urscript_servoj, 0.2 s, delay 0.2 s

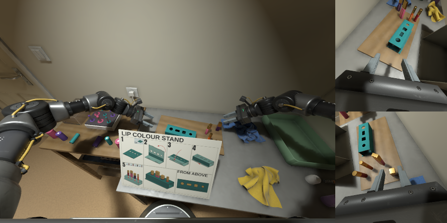R joints 91 59 -114 85 -32 31 -125, 580 -354 932, 22 65 -73, 95 -32 0, 36. L joints 76 36 -96 85 -36 23 -125, 580 101 912, 2 -77 -64, -100 -3 0, 60. Torso joints 764. Base. Camera 131 0 1461, 70 0 -72, 0 -100 0
servoj([1.5838, 1.0316, -1.9907, 1.4880, -0.5663, 0.5373, -2.1763]) # right
rq_move(173) # right
servoj([1.3331, 0.6258, -1.6731, 1.4756, -0.6253, 0.3931, -2.1886]) # left
rq_move(117) # left
set_torso([0.764])
set_base([0.000, 0.000, 0.0000])

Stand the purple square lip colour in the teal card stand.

servoj([1.5128, 0.9968, -1.9852, 1.4541, -0.5134, 0.5187, -2.1828]) # right
servoj([1.3330, 0.6252, -1.6733, 1.4742, -0.6253, 0.3937, -2.1890]) # left
set_base([0.000, 0.000, 0.0004])
